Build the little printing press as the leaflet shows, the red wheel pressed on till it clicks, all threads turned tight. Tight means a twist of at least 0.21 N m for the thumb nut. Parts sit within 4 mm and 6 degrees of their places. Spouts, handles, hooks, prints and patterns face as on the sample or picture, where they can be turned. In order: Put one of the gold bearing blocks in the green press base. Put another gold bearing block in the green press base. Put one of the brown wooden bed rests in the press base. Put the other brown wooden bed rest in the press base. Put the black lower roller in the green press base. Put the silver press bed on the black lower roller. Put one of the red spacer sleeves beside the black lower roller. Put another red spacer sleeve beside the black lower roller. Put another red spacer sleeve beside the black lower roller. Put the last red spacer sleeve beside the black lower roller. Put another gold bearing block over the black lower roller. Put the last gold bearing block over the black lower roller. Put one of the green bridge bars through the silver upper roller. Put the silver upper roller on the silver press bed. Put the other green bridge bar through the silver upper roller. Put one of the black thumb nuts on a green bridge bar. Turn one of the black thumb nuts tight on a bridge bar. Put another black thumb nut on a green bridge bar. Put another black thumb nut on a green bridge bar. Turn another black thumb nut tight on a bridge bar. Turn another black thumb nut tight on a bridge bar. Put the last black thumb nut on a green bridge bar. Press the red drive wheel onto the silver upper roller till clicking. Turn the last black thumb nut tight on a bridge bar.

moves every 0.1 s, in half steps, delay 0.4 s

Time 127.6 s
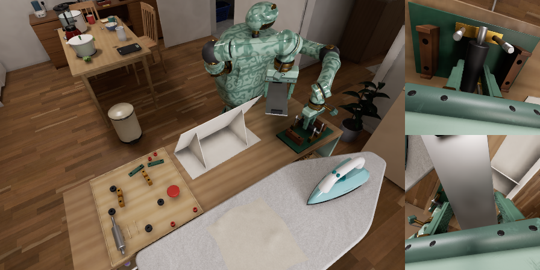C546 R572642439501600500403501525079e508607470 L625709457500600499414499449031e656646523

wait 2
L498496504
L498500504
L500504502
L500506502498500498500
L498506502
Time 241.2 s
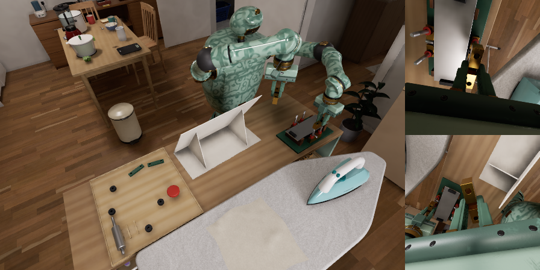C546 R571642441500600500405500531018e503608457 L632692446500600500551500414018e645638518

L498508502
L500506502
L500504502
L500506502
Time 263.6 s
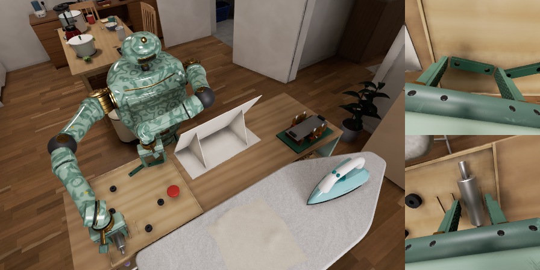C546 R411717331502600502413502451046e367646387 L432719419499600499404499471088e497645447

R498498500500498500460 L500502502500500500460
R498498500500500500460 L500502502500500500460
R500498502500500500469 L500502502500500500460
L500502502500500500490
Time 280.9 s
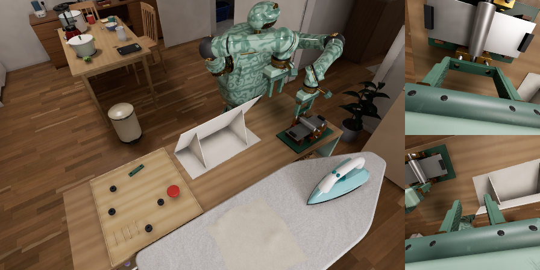C546 R570642445500600500414500450042e505605474 L618694470500600500414500449079e661634528

L500508502
L500510502
L500510500
L500510500
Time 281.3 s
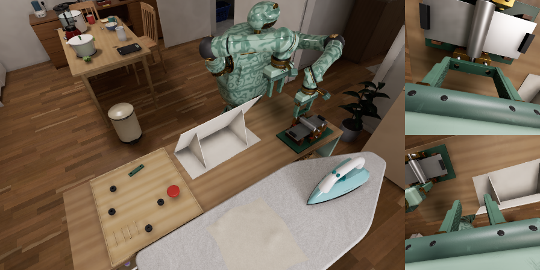C546 R570642445500600500414500450042e505605474 L617696469500600499414500449079e661635528

L500508502
L500510502
L500510500
L500508500
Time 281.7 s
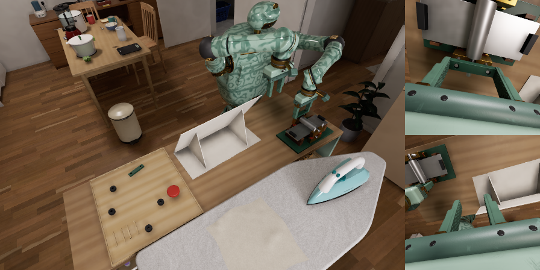C546 R570642445500600500414500450042e505605474 L617698470500600499414500449079e661636528

L500506500
L500504502
hold
hold
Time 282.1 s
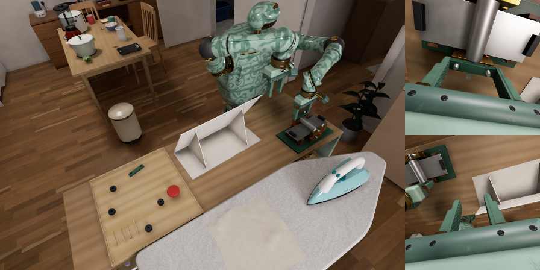C546 R570642445500600500414500450042e505605474 L617701469500600499414500449079e661638527

hold
L500500502500500500511
hold
hold
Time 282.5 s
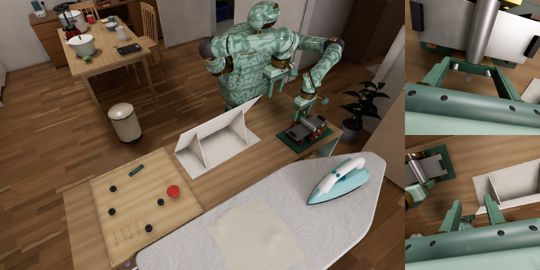C546 R570642445500600500414500450042e505605474 L617702470500600499414500449079e661639527

L498498500
L498488500
L498472502
L500446502
L500416500500496500500
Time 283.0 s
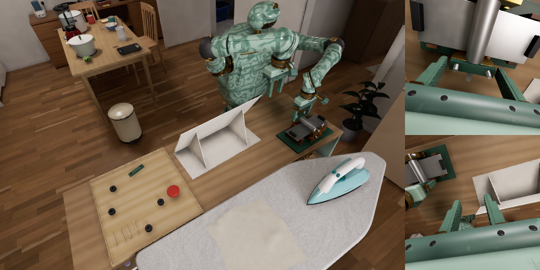C546 R570642445500600500414500450042e505605474 L617702470500600499414500449090e661639527

L503398510500492500500
L510396529500490500500
L521404549500488500504
L529412564500488500500
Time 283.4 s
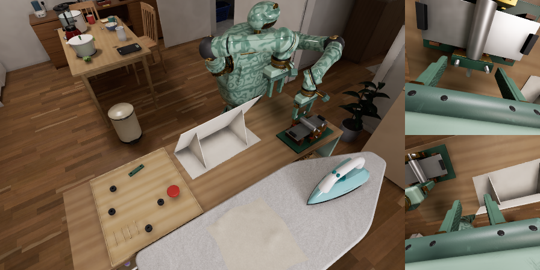C546 R570642445500600500414500450042e505605474 L617694469500600499414500448090e660632529

L534418574502488500500
L536422578502488500500
L536426582502488500500
L538428582502490500500
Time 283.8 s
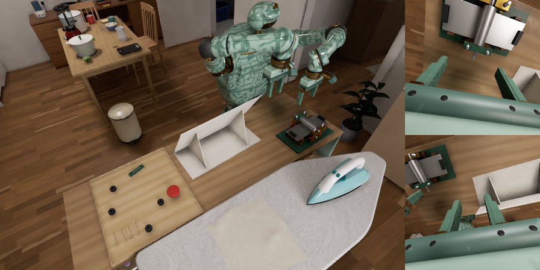C546 R570642445500600500414500450042e505605474 L620675475500600499418500443094e662623534

L536432578502490500500
L534434574502490500500
L527448562502492500500
L520464543502494500500
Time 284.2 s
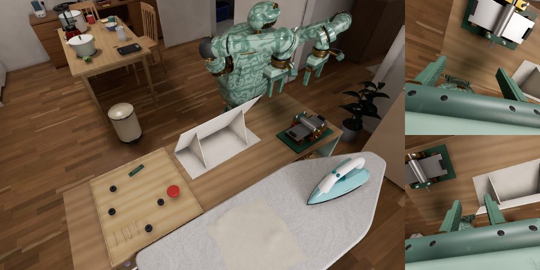C546 R570642445500600500414500450042e505605474 L627658490500600499423499436094e671614549

L511480523
hold
L500498502
L500500502
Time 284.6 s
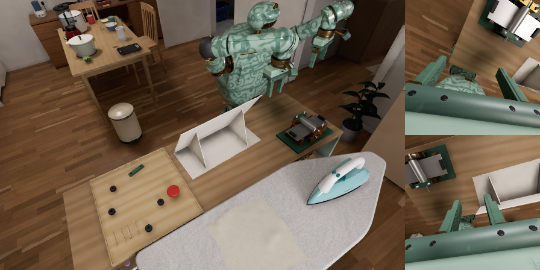C546 R570642445500600500414500450042e505605474 L635644506500600499428499430094e676607565

hold
hold
hold
B500498500
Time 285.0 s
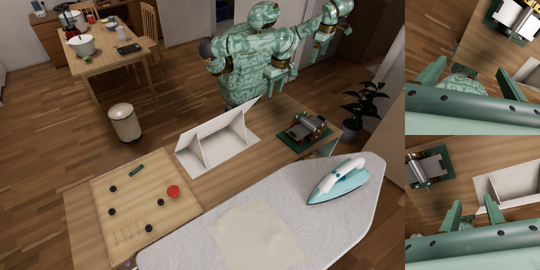C546 R570642445500600500414500450042e505605474 L636642508500600500429500430094e676607566

B500494500
B499488500
B499484500
B499479500
B499475500
B498471500
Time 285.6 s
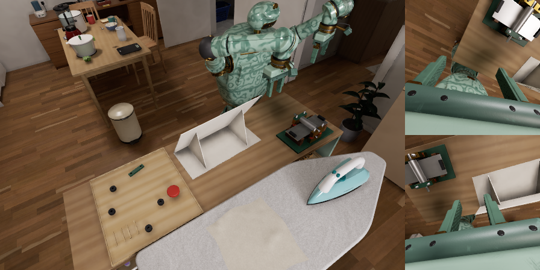C546 R569642444500600500414500450042e504605474 L635643508500600500429500430094e675607565

B498466500
B498463500
B498458500
B497455499
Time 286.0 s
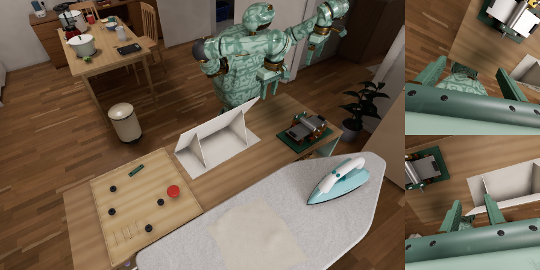C546 R562642440500600500414500450042e497605470 L628643504500600500429500430094e668607562

B497452499
B497448500
B497446500
B497444500
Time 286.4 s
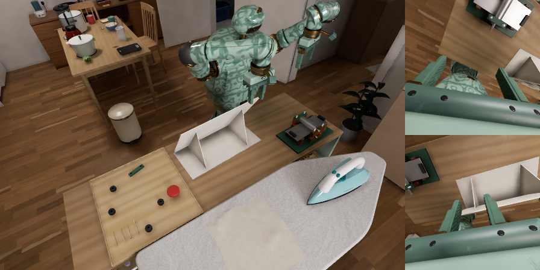C546 R548642433500600500414500450042e483605463 L614643497500600500429500430094e654607555

B497442499
B497440500
B497439500
B497438500
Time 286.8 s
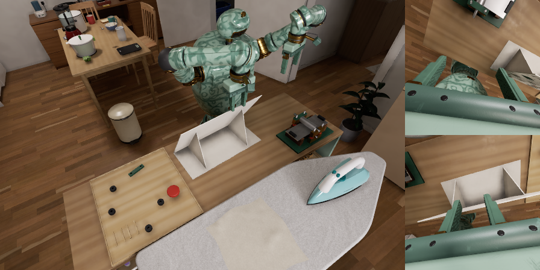C546 R528642424500600500413500450042e463605453 L594642487500600500429500430094e634607545

B496437499
B496437499
B496435500
B497436500
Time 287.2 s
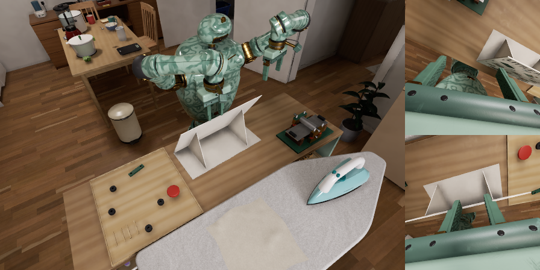C546 R505642412500600500413500450042e440605442 L571642476500600500429500430094e611607533

B497437500
B497438499
B497439500
B497442500
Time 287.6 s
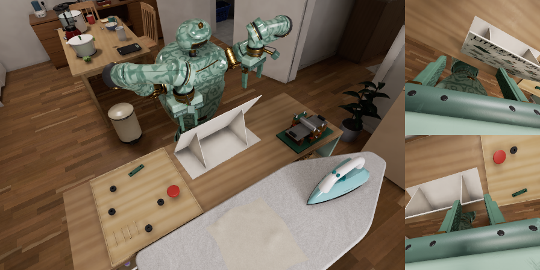C546 R480642400500600500413500450042e416605430 L546642464500600500429500430094e587607521

B497443500
B497445499
B497449499
B497452500
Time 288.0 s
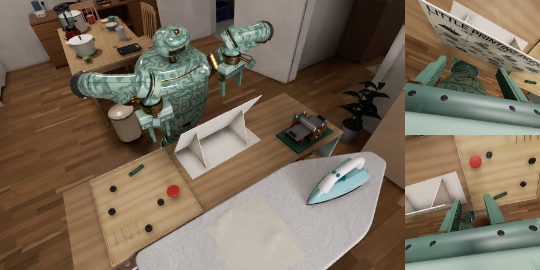C546 R453642387500600500413501450042e386605416 L520642450500600500429500430094e558607506

B497455500
B498458500
B498462500
B498466500
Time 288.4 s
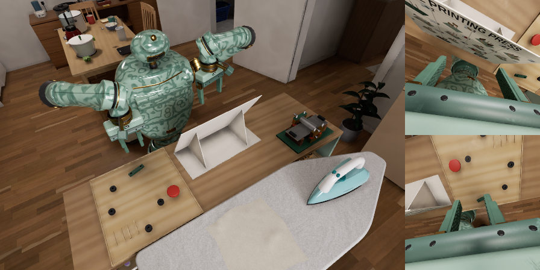C546 R435642378500600500413501450042e371605408 L501642441500600500428500430094e542607499

B498469499
B499474500
B499479500
B499483500
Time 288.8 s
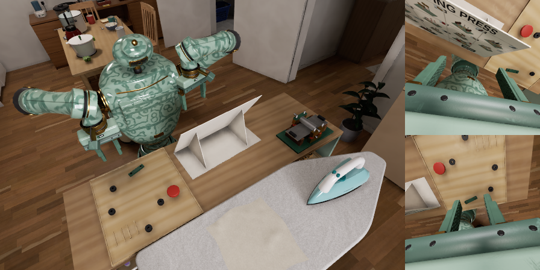C546 R419642370500600500413501450042e355605400 L485642433500600500428500430094e526607491

B499488500
B499493500
hold
hold
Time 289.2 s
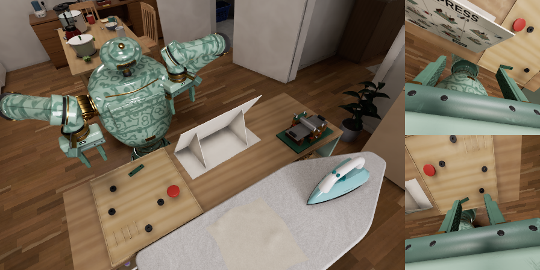C546 R408642365500600500413501450042e344605395 L475642428500600500428500430094e516607486

hold
hold
hold
R496514500 L486508497
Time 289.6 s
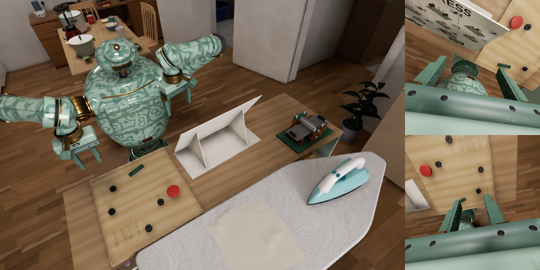C546 R405642364500600500413501450042e341605394 L472642427500600500428500430094e512607484

R492534498 L472518495
R486562493 L449534485
R481586489 L429546478
R477600489502500498500 L417554476
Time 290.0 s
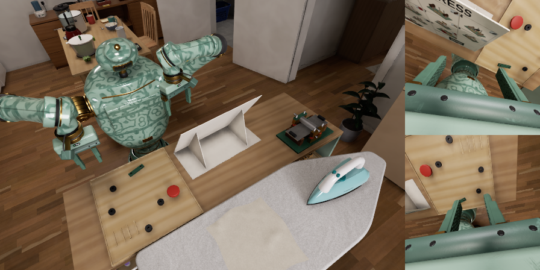C546 R405642364500600500413500450042e341605394 L472642427500600500428500430094e512607484

R477602489 L415554477
R478604491 L413556477
R480604493 L413556477
R482604493 L413558475498498500500
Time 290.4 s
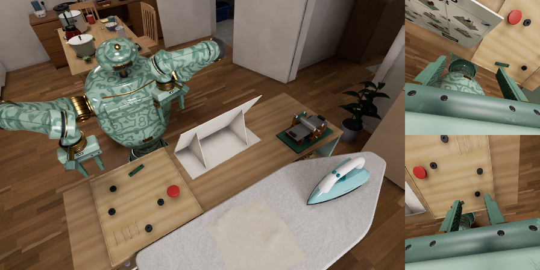C546 R403655362500600500413500451042e336611390 L462649424500600500428500430094e510609476

R486604495500500498500 L411558473
R492600498 L413558473
R496588500e497536488 L415560475
R498566502 L419564478
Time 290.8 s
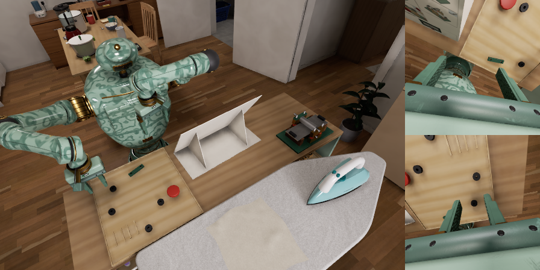C546 R398677360501600501413501450042e330622385 L444661419500600500428500430094e502613462

R500540502 L423568478
R500522502 L433576480
R500510500 L445584483498500502500
L468588490
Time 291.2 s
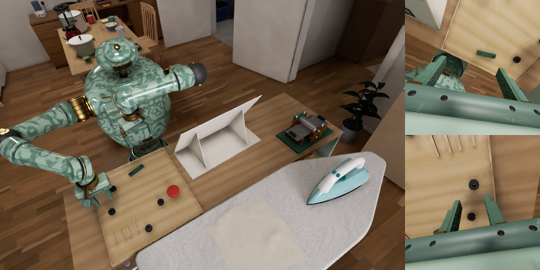C546 R396698358501600501413502451042e327632381 L425674413500600500429500430094e489619449

L490586497
L502566500498500500500
L502540500
L500520500
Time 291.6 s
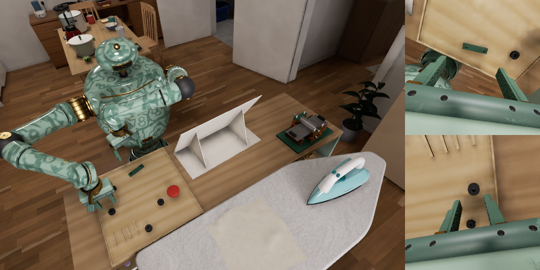C546 R396705358502600501413502451042e328635381 L410690410500600499429499430094e477629440

L500510500
hold
hold
hold
